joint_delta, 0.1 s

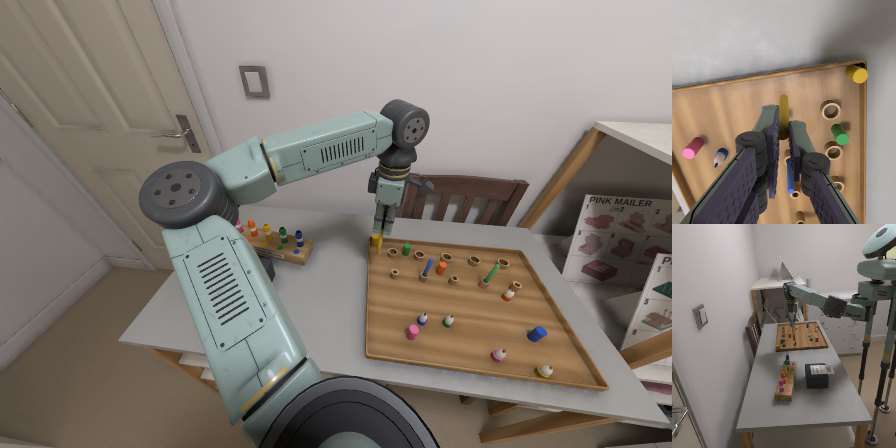R joints -51 109 76 108 68 97 38, 667 -53 198, 0 0 -100, 99 -16 0, 7. Torso joints 604. Base. Camera 239 11 580, 73 10 -67, 13 -99 0

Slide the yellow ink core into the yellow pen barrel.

R441490488480508524575498 B500500500
